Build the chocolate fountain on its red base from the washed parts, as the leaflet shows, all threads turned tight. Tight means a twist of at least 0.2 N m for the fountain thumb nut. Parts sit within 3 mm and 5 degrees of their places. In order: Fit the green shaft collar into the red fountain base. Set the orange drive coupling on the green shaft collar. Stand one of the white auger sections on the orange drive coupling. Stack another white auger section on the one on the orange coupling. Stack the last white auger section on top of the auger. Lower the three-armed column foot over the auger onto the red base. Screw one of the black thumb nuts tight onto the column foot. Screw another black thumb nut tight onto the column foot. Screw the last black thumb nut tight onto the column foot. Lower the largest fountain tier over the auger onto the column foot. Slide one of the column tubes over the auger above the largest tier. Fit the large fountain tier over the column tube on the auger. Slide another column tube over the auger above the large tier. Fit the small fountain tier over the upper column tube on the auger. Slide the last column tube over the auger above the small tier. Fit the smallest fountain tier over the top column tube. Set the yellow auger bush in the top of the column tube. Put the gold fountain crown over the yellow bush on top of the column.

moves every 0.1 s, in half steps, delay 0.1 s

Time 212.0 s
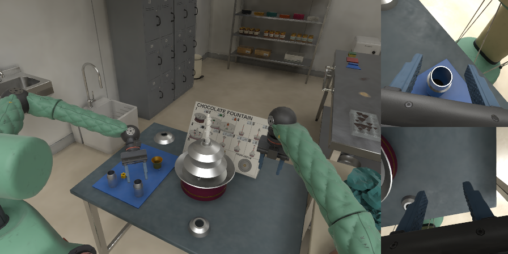C533 R579658423500600501589500455054e596633302 L450701446525558422405500470064e316631490

L498560499e516544509
L498550499e516532507
L496538498e513520506
L498520499
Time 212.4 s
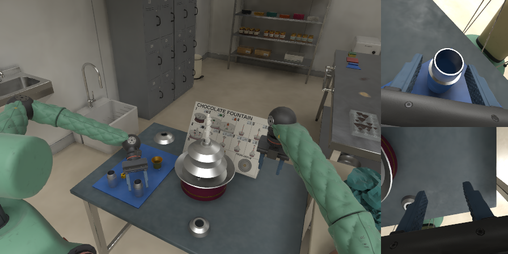C533 R579658424500600501589500455054e596633301 L450712446525557422405500469064e317637491

L498506499
hold
L498498499
L498498499500500500460
L498498499500500500460
L498498499501500498460
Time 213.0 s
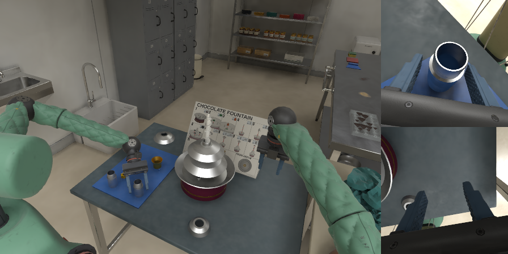C533 R579658424500600501589500455054e596632301 L450714446525557422405500469064e318637491

L498498499501500498460
L496496498500500500460
L496496498500500500490
L498498499500500500490
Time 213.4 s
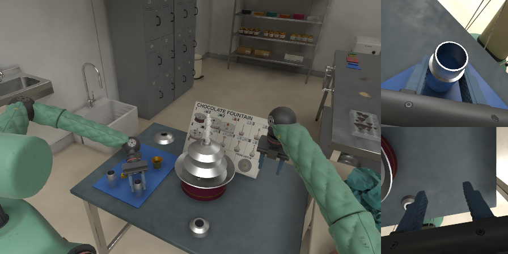C533 R579658424500600501589500455054e596632301 L450714446525557422405500469042e317637491

L498498499500500500490
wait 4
L498482499
L500462500500498500500
L512434503500494500500e492504499
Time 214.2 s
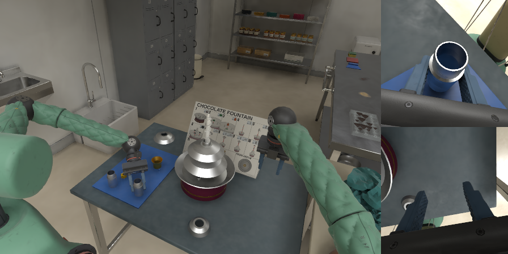C533 R579658424500600501589500455054e596632301 L450710446526558422405500469042e317636491

L524410506500490500500e496498498
L535392509500484500500e507474499
L547384512500482500500e513474501
L555384513499480497500e516480503
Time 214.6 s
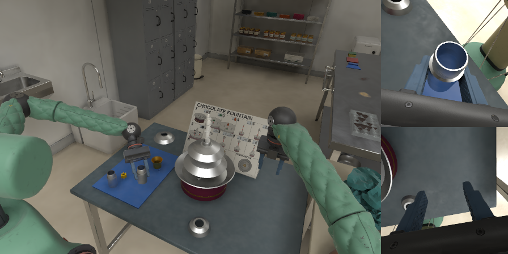C533 R579658423500600501589500455054e596632301 L458688448533558426409500459042e316631490

L561384516499478497500e522490505
L562386518500476500500e530490507
L566388518500474500500e537470505
L570388520499474497500e545476507
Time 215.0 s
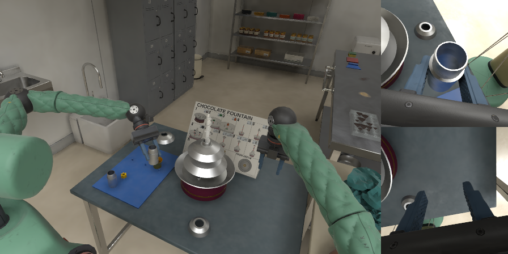C533 R579658424500600501589500455054e596633301 L473663452546558433418500443042e321625490

L573390519499474497500e550476506
L574396521500474500500
L578394521501474498500
L580400522501476498500e563438495
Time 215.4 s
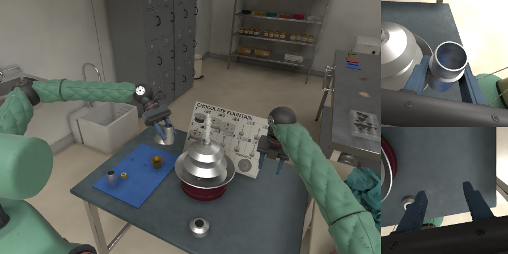C533 R579658424500600501589500455054e596633301 L490640457558558443430500429042e331615490

L584402523501476498500e569432491
L585408524500476500500e575436489
L587414525500478500500e583442486
L589422526501480498500e587450486
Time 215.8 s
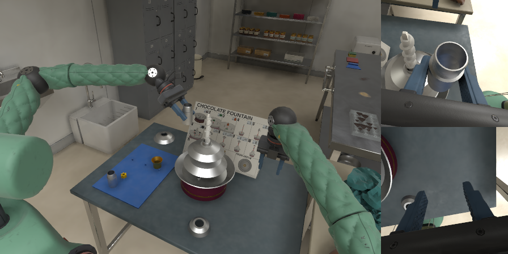C533 R579658423500600501589500455054e596633301 L509620463567558454443499418042e346599487

L585438524501484498500e585462485
L568462519501488498500e572480490
L548486515501492498500
L526504509
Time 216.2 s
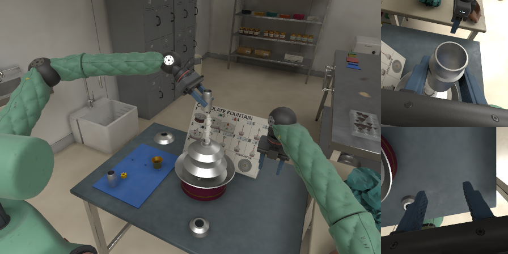C533 R579658424500600501589500455054e596633302 L526611467571558460451500413042e360592485

L505514504
L496510500500498500500
hold
hold
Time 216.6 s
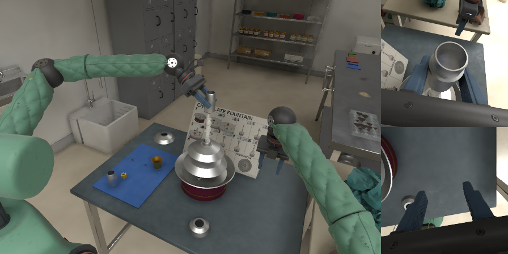C533 R579658424500600501589500455054e596633302 L527614468572557461452500412042e360593485

hold
L497512497
L495530496
L495558498e510534513
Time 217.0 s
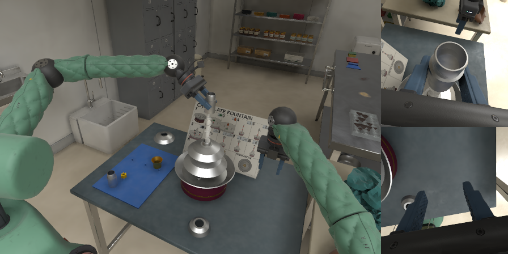C533 R579658423500600501589500455054e596633302 L527617467572558461452500412042e360594485

L496580498e511542516
L496596498e512552518
L496598498e514556519
L496590500e514554517
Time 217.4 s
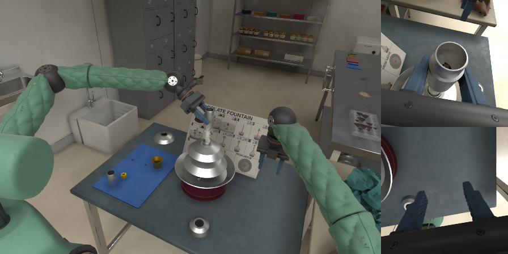C533 R579658424500600501589500455054e596633302 L527638467572558461452500412042e360602489

L496574498
L496550498
L496528498
L496512498
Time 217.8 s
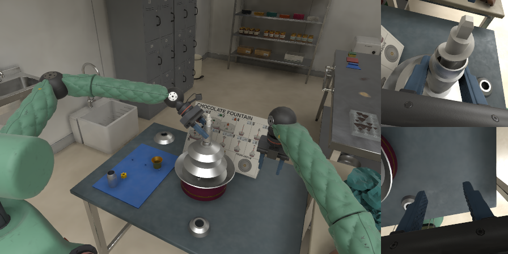C533 R579658424500600501589500455054e596633301 L526650467572558461452500412042e360609490

hold
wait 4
L497494497
hold
hold
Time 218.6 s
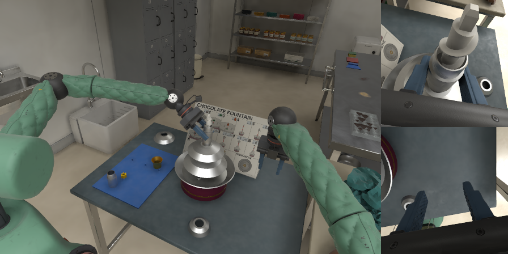C533 R579658424500600501589500455054e596633302 L527651467572558461452500412042e360609490

hold
L497498501
L497500501
L497504501
L497506501
L496506498
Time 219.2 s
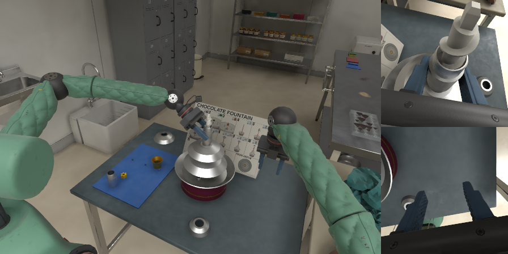C533 R579658424500600501589500455054e596633302 L527652467572558461452500412042e360610491

L496506498
L498506499
L498506499
L496506498
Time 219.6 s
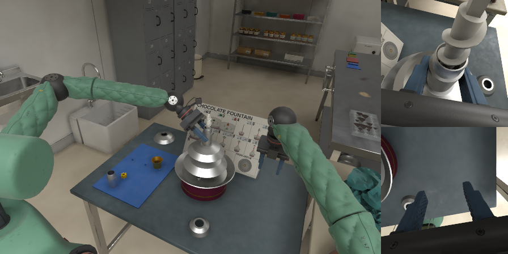C533 R579658424500600501589500455054e596633302 L527654467572558461452500412042e360611491

L496504498
hold
L498500499
hold
hold
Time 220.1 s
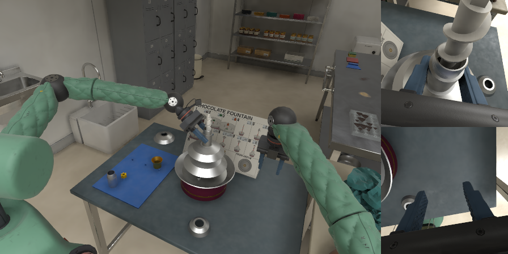C533 R579658424500600501589500455054e596633302 L526655467572557461452500412042e360611491

L498498499
hold
hold
hold
L496496498
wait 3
L498496499500500500516
hold
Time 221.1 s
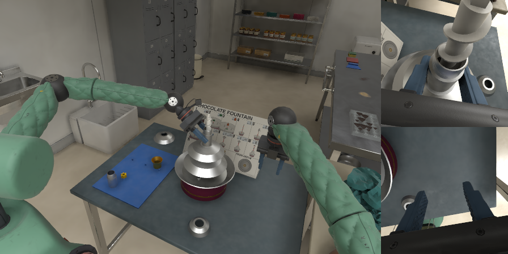C533 R579658424500600501589500455054e596633302 L526655467572558461452500412042e360611491

hold
hold
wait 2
L488492503
L476484509
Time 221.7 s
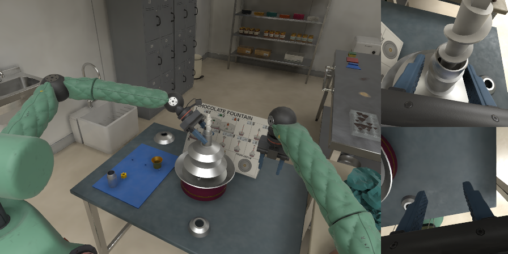C533 R579658424500600501589500455054e596633302 L526655467572558461452500412058e360611491

L461470520
L449462526
L448474525503502503500
L448496523505504509500e477496499
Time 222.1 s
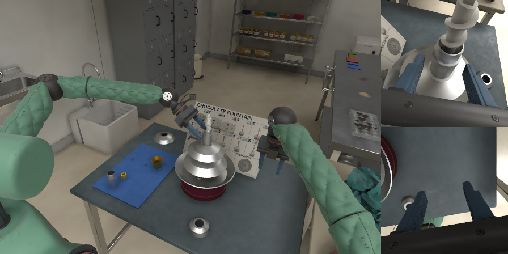C533 R579658424500600501589500455054e596633301 L518649472572558461452500412058e350611491

L439528526510506517500
L422558534517508527520
L414576537522510534500e492482494
L408588541526512540500e500472491
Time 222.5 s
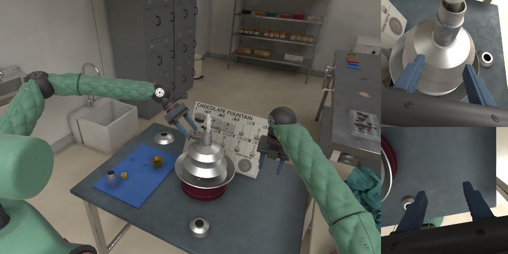C533 R579658423500600501589500455054e596633301 L503658479559572464448501415073e343606489

L411588540528514541500e515470491
L413592538531514544500e521470492
L413592538534514543500e530472491
L415592539533514540500e532476492
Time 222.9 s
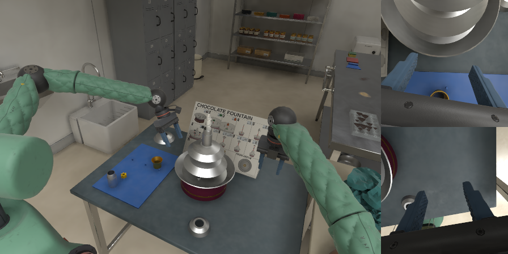C533 R579658423500600501589500455054e596633301 L486676486534591475440501420078e343600488

L420588537530512535500e535484496
L432582531527510529500e533492499
L448570523519508521500e534502502
L464558517512506516500
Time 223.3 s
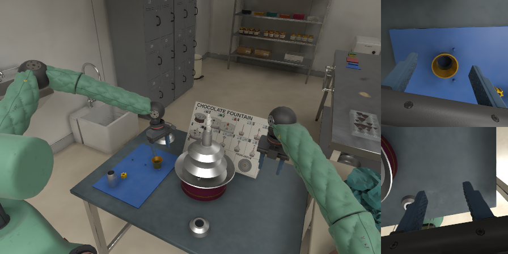C533 R579658424500600501589500455054e596633302 L470696494508599494433501426078e347595486

L482538507508502508500
L493524501
L496510498502500501500
hold
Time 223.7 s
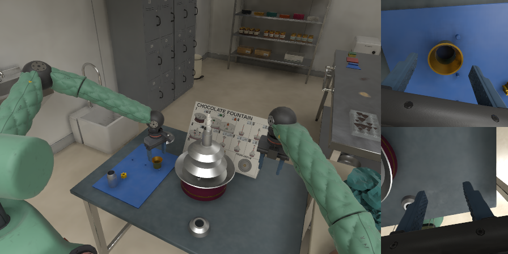C533 R579658424500600501589500455054e596633302 L465706497501600500431500428078e350596486

hold
hold
L496514498
L496528500e513538515
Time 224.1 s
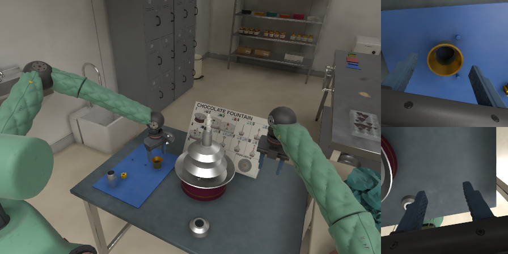C533 R579658423500600501589500455054e596633302 L465706497500600500431500428078e350597487

L496532500e507550518
L496524498500500500500e508548517
L496512498e509532510
L498502499
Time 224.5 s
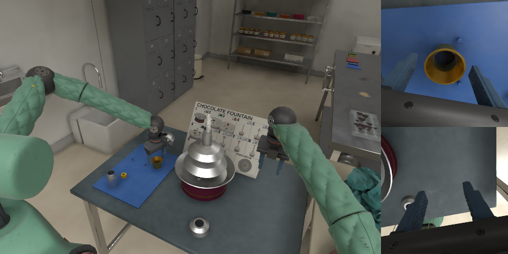C533 R579658424500600501589500455054e596633302 L464713497500600500431500428078e349604489

hold
L499496497500500500460
L498498499500500500460
L498498499500500500460
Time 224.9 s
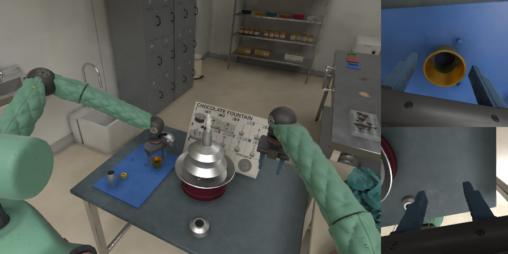C533 R579658423500600501589500455054e596633301 L465713496500600500431500428078e349604489

L498498499500500500460
L498496499500500500490
L496496498500500500490
L496498498500500500490
L498498499
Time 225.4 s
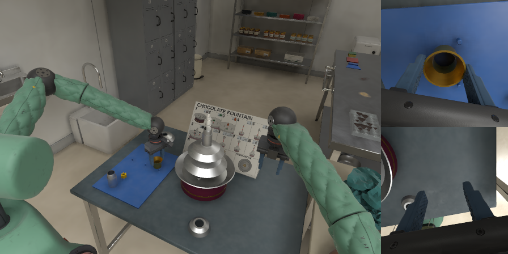C533 R579658424500600501589500455054e596633301 L464713497500600500431500428056e350604489

hold
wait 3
L498484499
L497470501
L499458506
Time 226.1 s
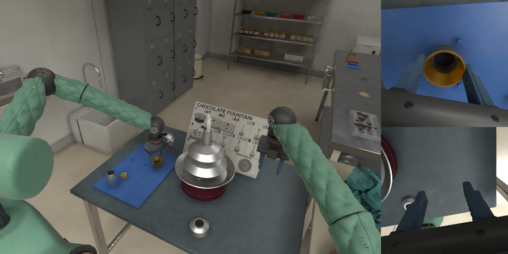C533 R579658424500600501589500455054e596633301 L465711497500600500431500428056e349603489

L499454506500502500500
L494466489500504500500e503490497
L485484465500504500500e499492497
L475498437500504500500e495494498
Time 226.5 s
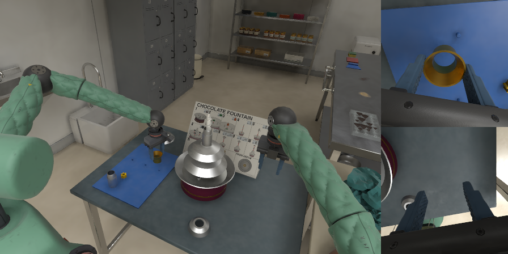C533 R579658424500600501589500455054e596633301 L464704495500600500430500429056e347599487

L468506414500506500500e490496498
L464512408500508500500e492498499
L468514414498508499500e497502501
L474518430e503506503
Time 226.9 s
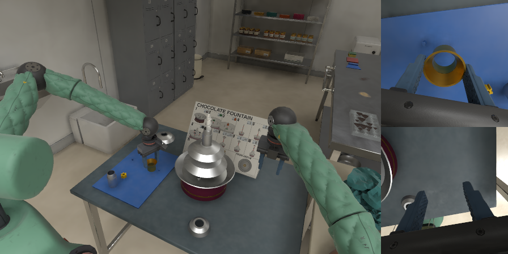C533 R579658423500600501589500455054e596633301 L458706477500600500426500433056e343597486

L481520453500502500500
L489520475500502500500
L495518491
L496512498
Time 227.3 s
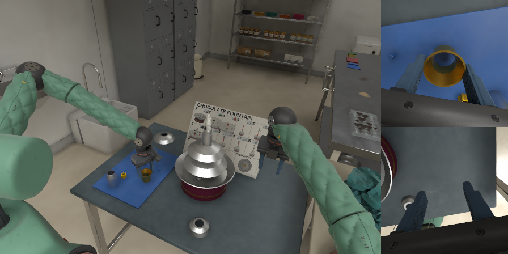C533 R579658424500600501589500455054e596633302 L455711468500600500425500434056e343598487

L498508499
L498504499
L498504499
hold
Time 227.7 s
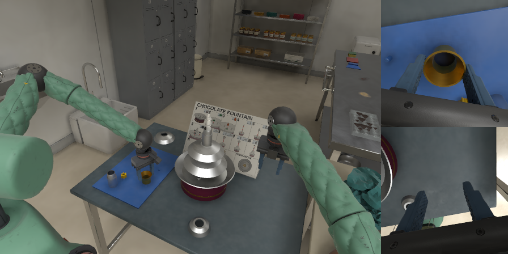C533 R579658424500600501589500455054e596633302 L454713468500600500425500434056e344599487

hold
hold
hold
L498500499500500500517
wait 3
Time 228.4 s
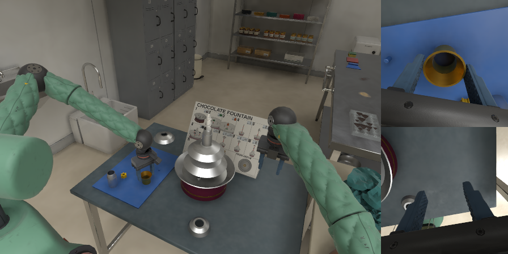C533 R579658424500600501589500455054e596633302 L455714468500600500425500434073e344600487

hold
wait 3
R483500499 L498482499
R465506500 L497468501500502500500
R440514498 L499462513500508500500
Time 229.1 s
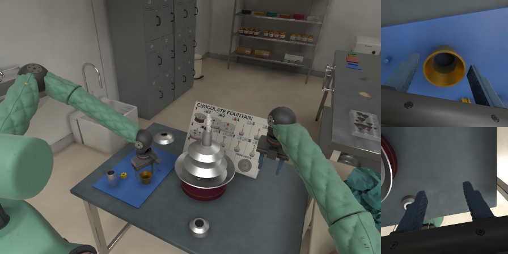C533 R577659424500600501589500455054e596633302 L455712468500600500425500434073e343598487

R415522495503498499500 L502466529500518500500e498498499
R394530497503496499500 L507474560500536500500e498510504
R383534497502496501500 L511480590500556500460e498526510
R387534499502496501500 L512488603500570500460e498538514
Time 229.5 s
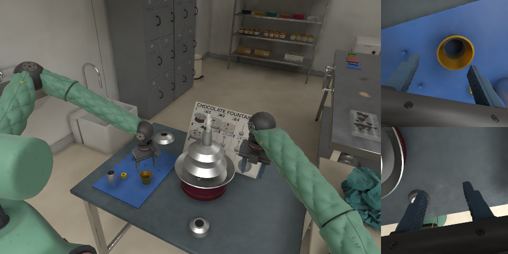C533 R557665423501600502590500456054e596634305 L456705478500600500412500452073e340599487

R388532497503496499500 L514490609501578498460e504542515
R389532495503496499500 L514492607501584498460e511544516
R391532496502496501500 L512492601500586500463e515544515
R391530496502496501500 L512496597500586500500e524544515
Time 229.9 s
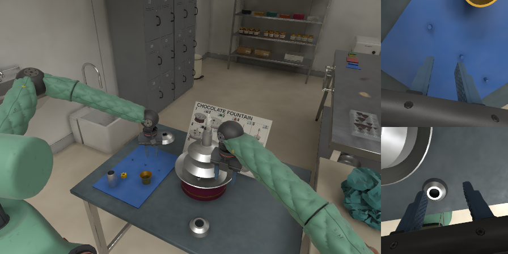C533 R533673422502600504591500459054e596635314 L459704502500600499401500510032e340607490

R390530498502494501500 L513498595503584499500e527542514
R388532497503494499500 L511498599503586499500e531544514
R390532498503496499500 L512498597501586498500e540542513
R392532497502496501500 L512500597500584500500e543546512
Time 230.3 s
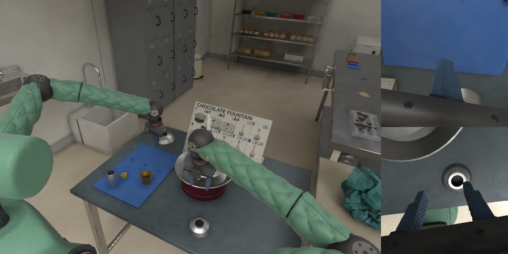C533 R509681422503600506593500462054e594635330 L462704524500600499427501568000e345615492

R392530497502496501500 L513502600503584499500e552544512
R394530497503496499500 L513504600503582499500e553560512
R389530495503494499500e467508606 L514504602503576499500e555578513
R386532496e460510611 L511512599503566499500e566566509
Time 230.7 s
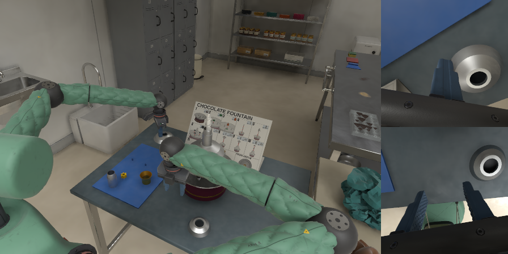C533 R486688421503600507594500465054e588636351 L465705547500600499481501598000e353626494

R377536496502496501500e452516621 L511516585503556499500
R382536496504496502500 L508518560503538499500
R387532494503496499500 L504518530502520501500
R391530494503496499500 L502516510502508501500
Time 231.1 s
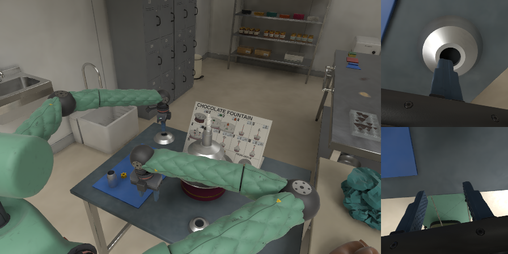C533 R460697420503600509595500468054e574638379 L467709564500600499518501598000e362633495

R410526496502496501500 L501510498
R430520496e451516562
R451512496e466512542
R470506498
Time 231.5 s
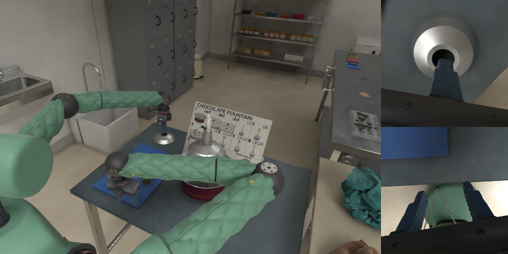C533 R443702420503599510595500470054e564640393 L467711564500600499519501598000e362634495

R488502497
R497502497
hold
hold
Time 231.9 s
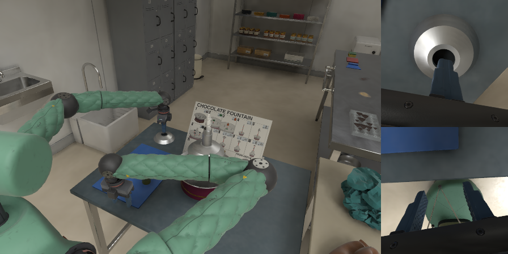C533 R439703420503599510595500470054e560641397 L467712564500600499519501598000e363633495

hold
hold
R502498496 L502496496
hold
R502498496 L502496496
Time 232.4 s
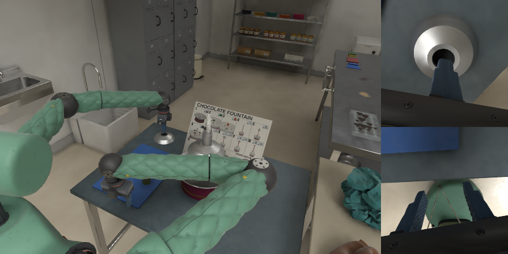C533 R439703420503599510596500470054e560641397 L467711564500600499519501598000e363633495

hold
hold
R501498498 L500510496
L498524495503502499500
L498528495
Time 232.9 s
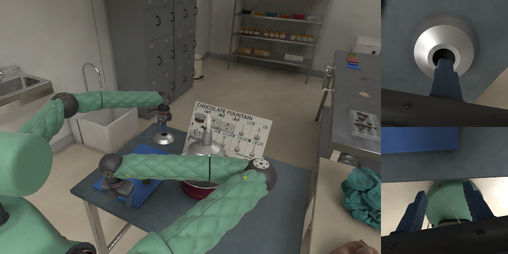C533 R439703420503599510596500470054e561641397 L468712564500600499519501598000e363634495

L500524496
L502512496
L501500498500500500520
L501494498500506500500
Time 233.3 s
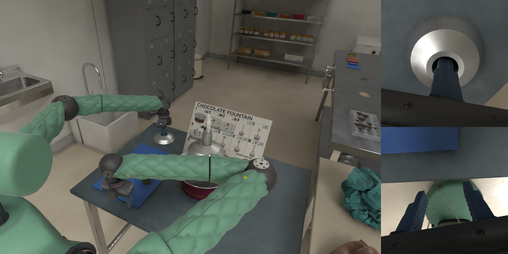C533 R439703420503599510596500470054e561642397 L467718564500600500520500598000e362637495

L499496497500510500500
hold
L501496498500502500500
hold
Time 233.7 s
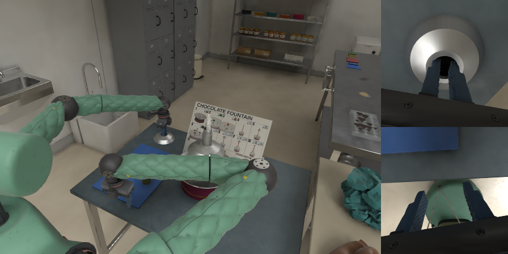C533 R439703420503599510596500470054e561642397 L467718564500600500524500597014e362637495

hold
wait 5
L500484496
L500470491500502500500
L497454472502504501500
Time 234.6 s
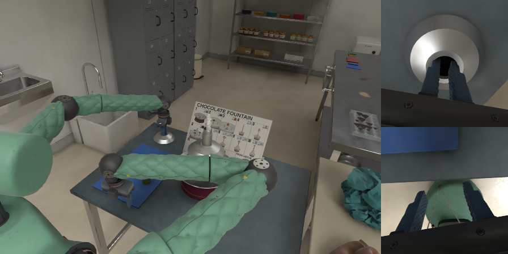C533 R439703420503599510596500470054e561642397 L467715563500600500526500597014e361636495

L493446451502506501500e486472498
L487438425500512500500e469464497
L486434402498516499500e458468497
L485442391498516499500e456474496
